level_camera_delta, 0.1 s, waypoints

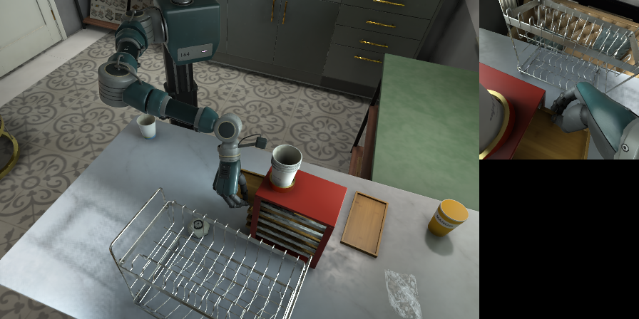R 46 768 565, 41 91 3, -42 22 -88, 2, tips 16 36 124, 26 52 125, 8 53 124, -9 40 59, -20 38 54. Base. Camera 947, 3 73 69, 100 -5 0

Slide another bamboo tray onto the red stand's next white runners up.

R513502493495500490499t503530486i495487494m496485491r500500499l501500500 B500500500
